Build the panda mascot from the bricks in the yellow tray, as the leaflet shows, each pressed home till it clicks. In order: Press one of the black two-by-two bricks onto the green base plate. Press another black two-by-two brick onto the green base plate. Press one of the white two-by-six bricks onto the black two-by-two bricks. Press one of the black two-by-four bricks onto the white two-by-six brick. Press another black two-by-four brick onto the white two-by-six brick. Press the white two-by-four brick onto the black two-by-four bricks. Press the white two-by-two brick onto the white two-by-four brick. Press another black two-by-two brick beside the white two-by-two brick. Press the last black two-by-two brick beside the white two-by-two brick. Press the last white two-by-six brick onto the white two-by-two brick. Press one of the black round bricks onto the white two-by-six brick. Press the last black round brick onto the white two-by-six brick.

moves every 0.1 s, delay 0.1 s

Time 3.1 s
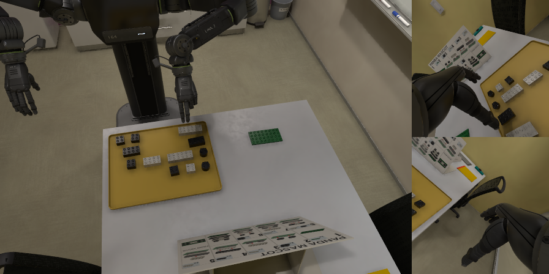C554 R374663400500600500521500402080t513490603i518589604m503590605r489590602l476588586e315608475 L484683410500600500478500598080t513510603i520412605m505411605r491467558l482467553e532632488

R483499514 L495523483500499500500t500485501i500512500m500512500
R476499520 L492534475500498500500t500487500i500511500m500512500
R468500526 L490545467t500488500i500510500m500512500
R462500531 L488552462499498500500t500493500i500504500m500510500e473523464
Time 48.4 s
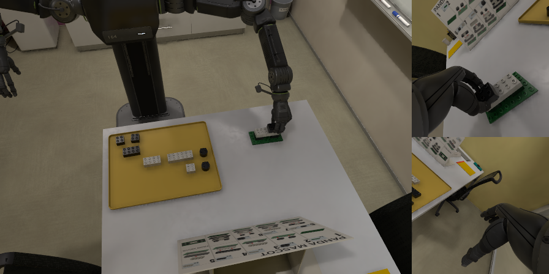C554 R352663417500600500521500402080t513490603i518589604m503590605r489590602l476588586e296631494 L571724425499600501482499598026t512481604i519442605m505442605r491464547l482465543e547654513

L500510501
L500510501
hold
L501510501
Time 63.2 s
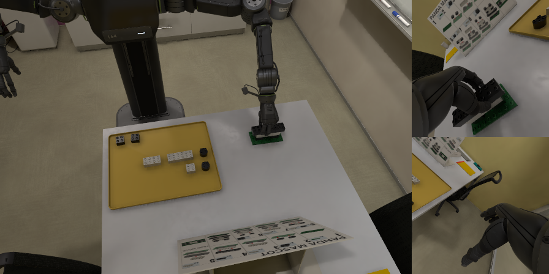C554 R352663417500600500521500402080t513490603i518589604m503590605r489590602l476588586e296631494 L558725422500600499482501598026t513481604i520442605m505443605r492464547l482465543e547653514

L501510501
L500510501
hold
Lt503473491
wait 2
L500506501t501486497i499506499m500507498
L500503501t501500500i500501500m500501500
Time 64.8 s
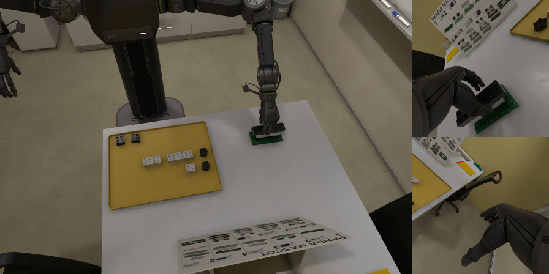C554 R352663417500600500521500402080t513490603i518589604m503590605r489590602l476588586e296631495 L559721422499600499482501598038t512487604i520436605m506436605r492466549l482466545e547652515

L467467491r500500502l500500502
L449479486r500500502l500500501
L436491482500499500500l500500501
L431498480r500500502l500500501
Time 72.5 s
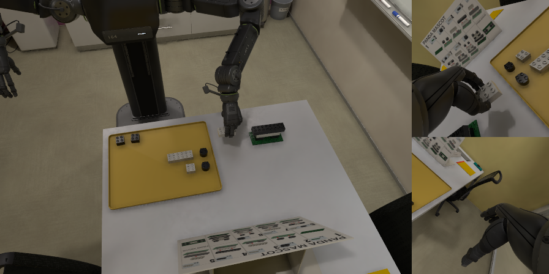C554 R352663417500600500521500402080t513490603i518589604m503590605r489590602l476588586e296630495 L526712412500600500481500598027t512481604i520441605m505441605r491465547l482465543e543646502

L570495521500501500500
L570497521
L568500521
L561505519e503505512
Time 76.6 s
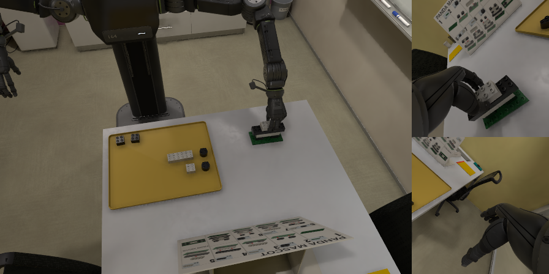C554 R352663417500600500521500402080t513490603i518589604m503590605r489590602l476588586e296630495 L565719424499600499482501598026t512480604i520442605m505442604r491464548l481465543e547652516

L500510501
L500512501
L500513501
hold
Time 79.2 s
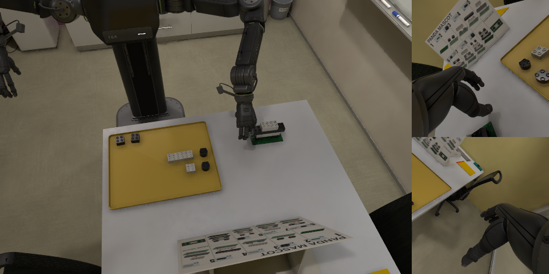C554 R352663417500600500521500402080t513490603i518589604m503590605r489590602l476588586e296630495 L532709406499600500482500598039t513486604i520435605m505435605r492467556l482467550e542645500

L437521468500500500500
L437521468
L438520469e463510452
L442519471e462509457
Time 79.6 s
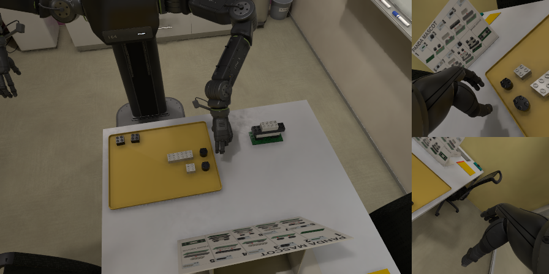C554 R352663417500600500521500402080t513490603i518589604m503590605r489590602l476588586e296630495 L511716395500600500482500598039t513486604i520435605m505435605r492467556l482467550e533646484

L448517475
L459513480
L471509486
L483505492
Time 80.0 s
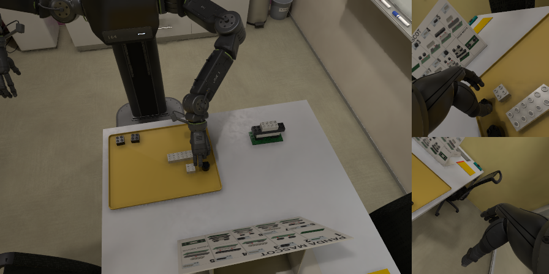C554 R352663417500600500521500402080t513490603i518589604m503590605r489590602l476588586e296630495 L494722386500600500482499598039t513486604i520435605m505435605r492467556l482467550e522649471

hold
hold
hold
hold
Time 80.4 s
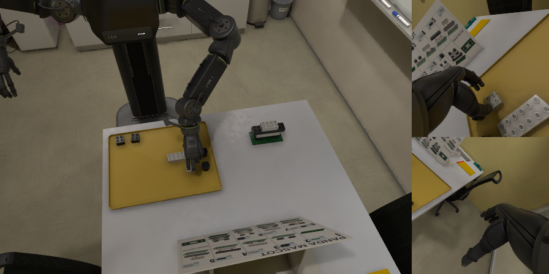C554 R352663417500600500521500402080t513490603i518589604m503590605r489590602l476588586e296630495 L490723383500600500482500598039t513486604i520435605m505435605r492467556l482467550e519651469

hold
hold
L502500502
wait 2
L501499501
L501499501
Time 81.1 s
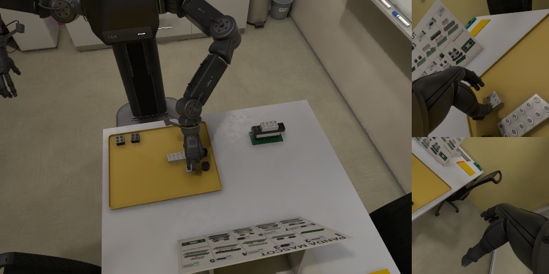C554 R352663417500600500521500402080t513490603i518589604m503590605r489590602l476588586e296630495 L490723383500600500482500598039t513486604i520435605m505435605r492467556l482467550e519651469

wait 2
L501505501
L500511501
L500516501500501499500
L500518501
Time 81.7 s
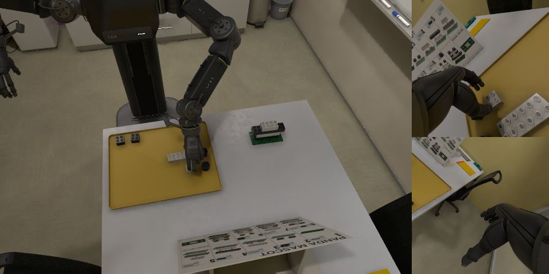C554 R352663417500600500521500402080t513490603i518589604m503590605r489590602l476588586e296630495 L490725383499600500482500598039t513486604i520435605m505435605r492467556l482467550e519652469

L501518501
L501518501500500500500
L501516501
L500514501
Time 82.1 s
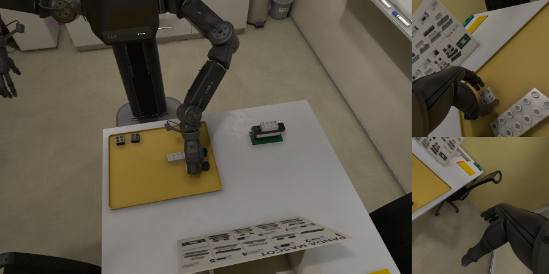C554 R352663417500600500521500402080t513490603i518589604m503590605r489590602l476588586e296630495 L490731383500600500483500599039t513486604i520435605m505435605r492467556l482467550e518655468

L500510501
hold
hold
hold
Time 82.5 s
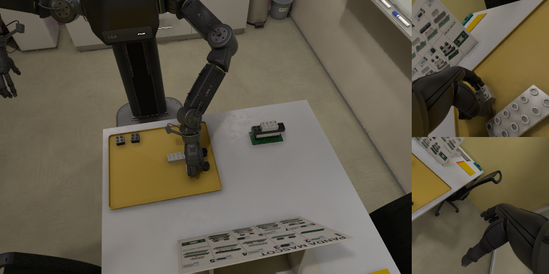C554 R352663417500600500521500402080t513490603i518589604m503590605r489590602l476588586e296630495 L490735383500600500483500599039t513486604i520435605m505435605r492467556l482467550e517658467

hold
Lt500495500i500505500m500504500
hold
Lm500504500
Lt500496500i500504500m500504500
Li500504500m500504500
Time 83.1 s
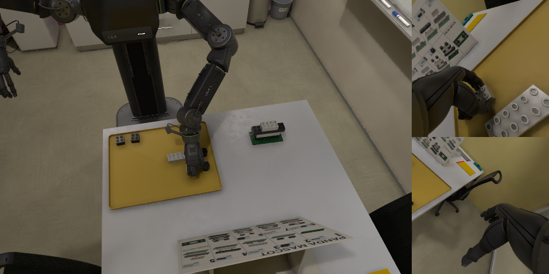C554 R352663417500600500521500402080t513490603i518589604m503590605r489590602l476588586e296630495 L490735383500600500483500599031t513482604i520439605m505439605r492467556l482467550e517658467

Lt500501500i500499500m500504500
Lt500493498i500502499m500502499r500500499
Lt501483496i499506498m500505498r500500498l500500498
Lt502476493i499510498m500508497r500500497l501500498
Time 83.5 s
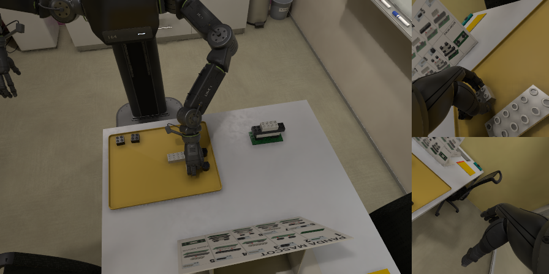C554 R352663417500600500521500402080t513490603i518589604m503590605r489590602l476588586e296630495 L490735383500600500483500599028t513482604i520440605m505441605r492467555l482467550e517658467

Lt502479494i499510498m500509497
L501495501t502479494i499512498m500511497r500500498l501500498
L501488501i499512497r500500498e500491499
L502476502r500500498l500500498
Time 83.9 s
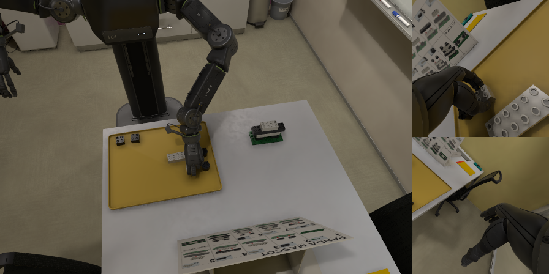C554 R352663417500600500521500402080t513490603i518589604m503590605r489590602l476588586e296630495 L490734383500600500483500599026t513480604i520441605m505441605r492467552l483467547e517658467

L505464504
L516459510r500500498l500500498
L532461518
L546468525e533481531
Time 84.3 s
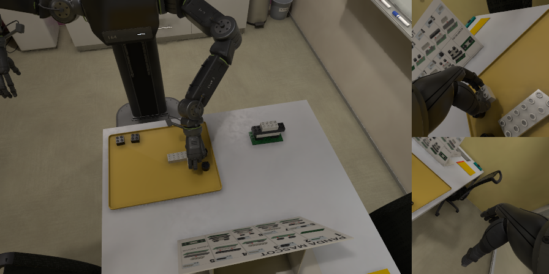C554 R352663417500600500521500402080t513490603i518589604m503590605r489590602l476588586e296630495 L493724385500600500483500599026t513480604i520441605m505441605r492467550l482467545e520652470

L555474529i499510497r500499498l500499499e536485538
L559478532e534486540
L560480533
L560481533
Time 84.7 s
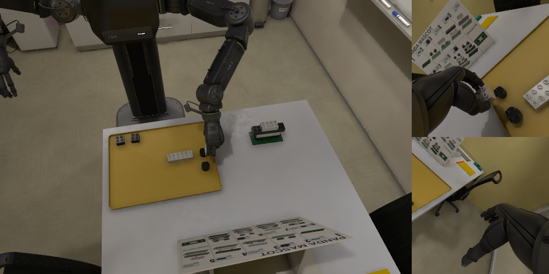C554 R352663417500600500521500402080t513490603i518589604m503590605r489590602l476588586e296630495 L509715394500600500483500599026t513480604i520441605m505441605r492466548l482466544e531646481

L560481533
L560482533501499500500m499510496r499499499l500499499
L561483533
L561486533e517502541
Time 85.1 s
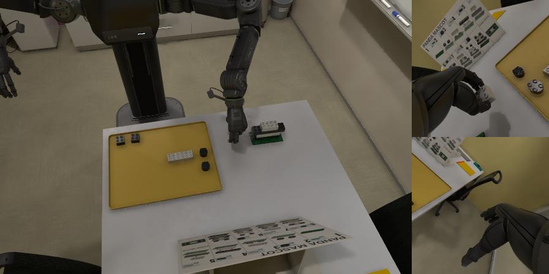C554 R352663417500600500521500402080t513490603i518589604m503590605r489590602l476588586e296630495 L529709404500600500482500598026t513480604i520441605m505441605r492466548l482466543e540645496

L561489533e514504538
L561493533e511504535
L561498533r500499500
L556502531
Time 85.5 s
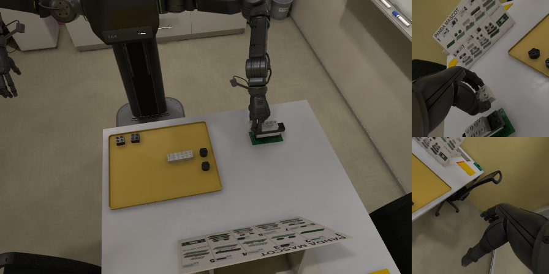C554 R352663417500600500521500402080t513490603i518589604m503590605r489590602l476588586e296630495 L548706415500600500482500598026t513480604i520441605m505441605r491465547l482465543e545646509

L548507526
L535512520
L521516512
L510515507
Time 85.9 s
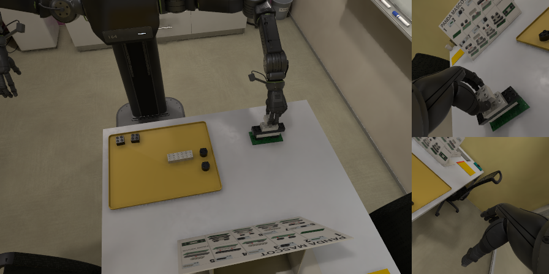C554 R352663417500600500521500402080t513490603i518589604m503590605r489590602l476588586e296630495 L563709423500600500482499598026t513480604i520441605m505441605r491464547l482465543e547649517

L503510503
hold
hold
hold
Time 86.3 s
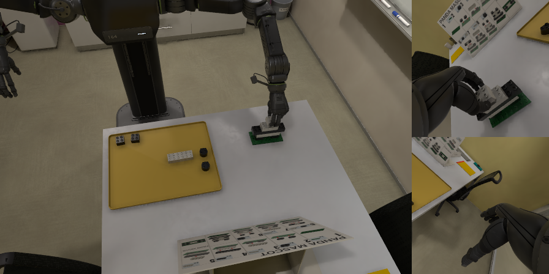C554 R352663417500600500521500402080t513490603i518589604m503590605r489590602l476588586e296630495 L565712424500600501482499598026t513480604i520441605m505441605r491464547l482465543e547650518

hold
hold
L499499500
L498499500
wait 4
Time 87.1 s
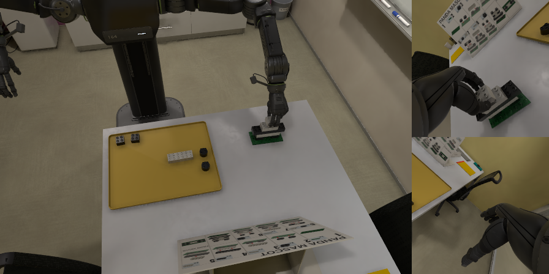C554 R352663417500600500521500402080t513490603i518589604m503590605r489590602l476588586e296630495 L564712424500600501482499598026t513480604i520441605m505441605r491464547l482465543e547650517

hold
L500501502499501500500
L500502502
L500503502
L500503501
L500503500
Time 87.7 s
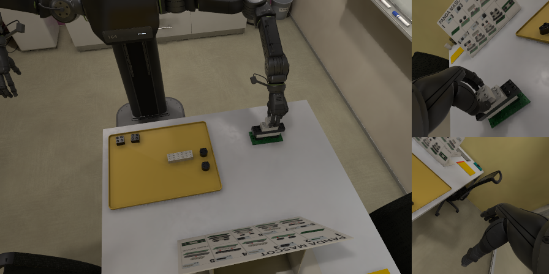C554 R352663417500600500521500402080t513490603i518589604m503590605r489590602l476588586e296630495 L565713424500600500483500599026t513480604i520441605m505441605r491464547l482465543e547650518

L499503500
L499503501
L499504501
L500504501
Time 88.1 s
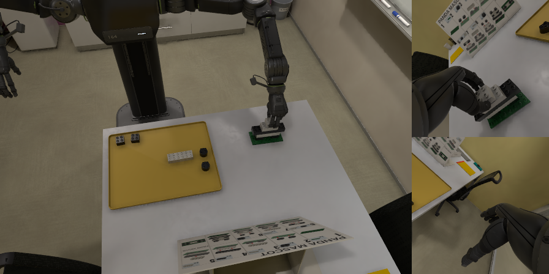C554 R352663417500600500521500402080t513490603i518589604m503590605r489590602l476588586e296630495 L565714424500600500483500599026t513480604i520441605m505441605r491464547l482465543e547651517

L500505501
L500507501
L500508501
L500509501
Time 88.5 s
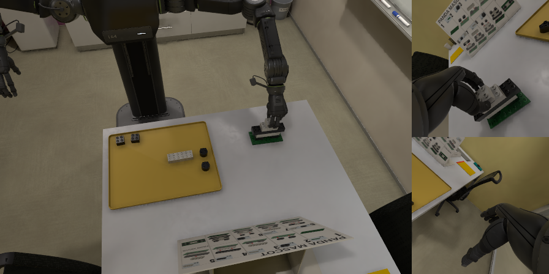C554 R352663417500600500521500402080t513490603i518589604m503590605r489590602l476588586e296630495 L564715424500600500483500599026t513480604i520441605m505442605r491464547l482465543e547651517

hold
L500507501
Lt503478494i498510498
hold
hold
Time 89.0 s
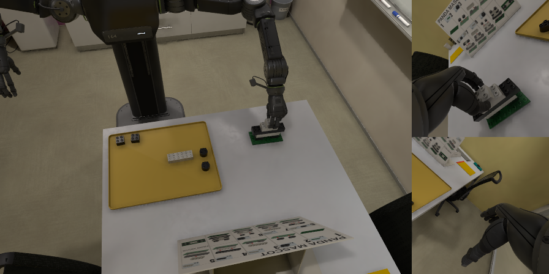C554 R352663417500600500521500402080t513490603i518589604m503590605r489590602l476588586e296630494 L564715424500600499483501599026t512480604i519442605m505442604r491464547l482465543e547651517

L501504501t502489498i500505499m500505499
L501501501t501500500i501500500m500501500
L501500501t500501500i501499500m500499500
L500498501t500501500i500498500m500498500
L500496502t500501500i500498500m500498500
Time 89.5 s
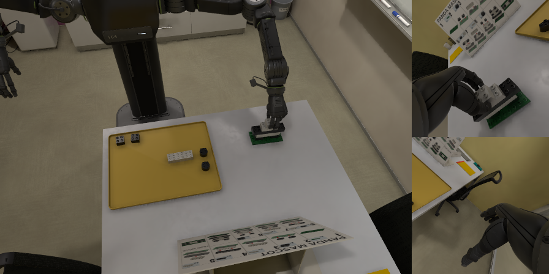C554 R352663417500600500521500402080t513490603i518589604m503590605r489590602l476588586e296630495 L565716423500600500483500599030t513483605i520441605m505441605r491464547l482465543e547651517

L499493502t500502500i500497500m500497500
L499488501t500503500i500497500m500497500
L498480501t500503500i500498500m500497500
L493469500i500498500r500501504l500501503e500490505
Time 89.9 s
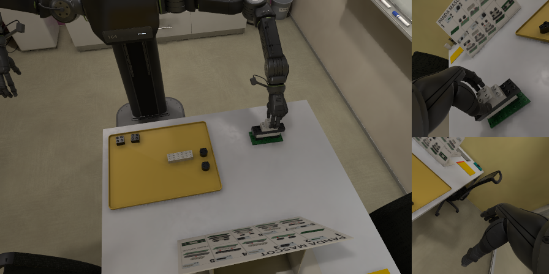C554 R352663417500600500521500402080t513490603i518589604m503590605r489590602l476588586e296630495 L565713424500600500483500599035t513485605i520437605m505437605r491464547l482465543e547651517

L484461500r500501503e500487508
L465467499r500502504l500501505
L447479499m501499501r500501504
L434492498500501500500l501501503
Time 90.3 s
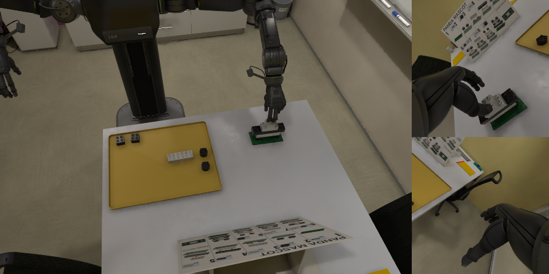C554 R352663417500600500521500402080t513490603i518589604m503590605r489590602l476588586e296630495 L558703423500600500483500599038t513486605i520436605m505436605r491466551l482467547e548648520

L428499498i500499500r500499503l501501502
L427504498r500500502l500500501
L426507498l500500501e496494480
L426510498500501501500e494492474
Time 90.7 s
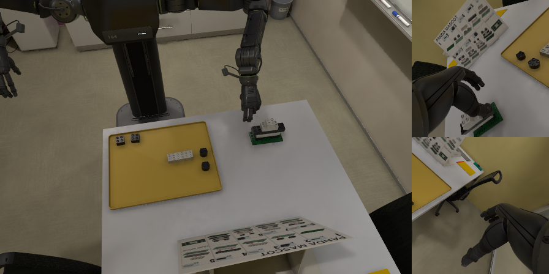C554 R352663417500600500521500402080t513490603i518589604m503590605r489590602l476588586e296630495 L536703422501600500483501599039t513486605i520435605m506435606r492466555l482467550e547647519

L427512498
L427513498
L428514498500501501500
L428514498
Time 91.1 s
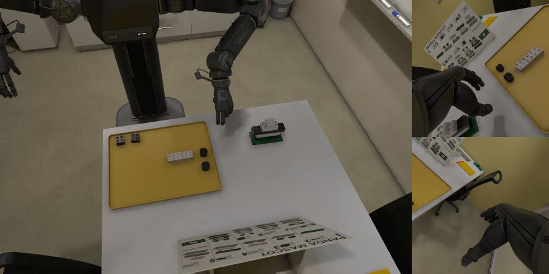C554 R352663417500600500521500402080t513490603i518589604m503590605r489590602l476588586e296631495 L512707421501600500484500599039t513486605i520435605m506435606r492467555l482467550e545645510

L428514498e479499451
L428515498500501501500e474500448
L427514498e470500447
L428515498500502500500e465504447
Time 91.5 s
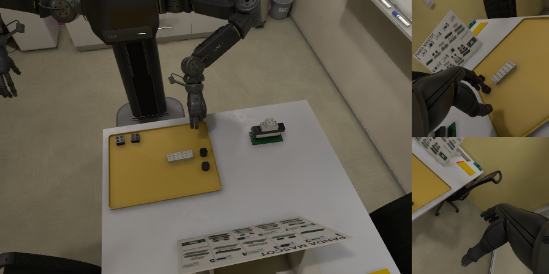C554 R352663417500600500521500402080t513490603i518589604m503590605r489590602l476588586e296630495 L489711419500600500485500599039t513486605i520435605m506435606r492467555l482467550e539644494

L428515498e460508447
L428515498e456509449
L428514498500501501500e450511451
L428515499e447512455
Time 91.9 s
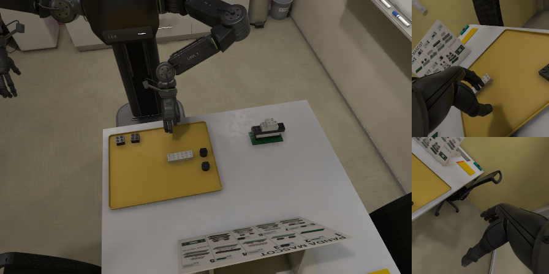C554 R352663417500600500521500402080t513490603i518589604m503590605r489590602l476588586e296630495 L465716418501600500486500599039t513486605i520435605m506435606r492467555l482467550e527646477

L429514498e444512459
L434513499e442504464
L441511499e445502471
L454509500e457501480
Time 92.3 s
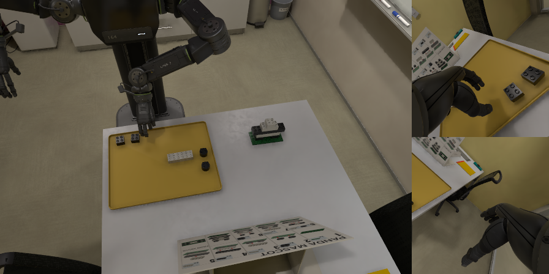C554 R352663417500600500521500402080t513490603i518589604m503590605r489590602l476588586e296631495 L443721417500600500487500599039t513486605i520435605m506435606r492467555l482467550e510649463

Re500500500 L467507501
L481503501
L491501501
hold
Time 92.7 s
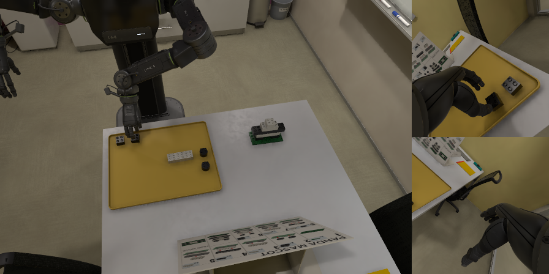C554 R352663417500600500521500402080t513490603i518589604m503590605r489590602l476588586e296630495 L432723416500600500487500599039t513486605i520435605m506435606r492467555l482467550e497649457

hold
L501499501500501500500
hold
L501499501
hold
L501503500
L501508501
